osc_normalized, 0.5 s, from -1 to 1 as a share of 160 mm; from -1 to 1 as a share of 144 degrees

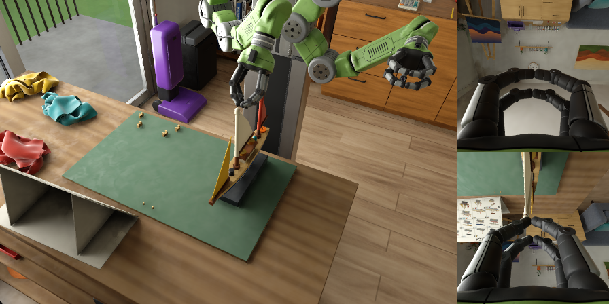R 501 115 352, 61 -2 -79, 1 100 -2, 0, tips 18 -9 146, 18 5 146, -18 6 146, -18 -7 146. L 342 482 439, 100 1 -8, -1 100 -1, 0, tips 18 8 130, 18 -5 130, -18 -7 130, -18 6 130. Base. Camera 1239 441 935, -65 -32 -69, -46 89 1

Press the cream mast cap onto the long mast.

[0.009, -0.067, 0.015, 0.000, 0.000, 0.000, 0.55, 0.000, -0.066, 0.005, 0.000, 0.097, 0.008, 0.000, 0.092, 0.004, 0.000, -0.095, 0.009, 0.000, 0.000, 0.000, 0.000, 0.000, 0.000, 1.00, 0.000, 0.000, 0.000, 0.000, 0.000, 0.000, 0.000, 0.000, 0.000, 0.000, 0.000, 0.000, 0.000, 0.000, 0.000]
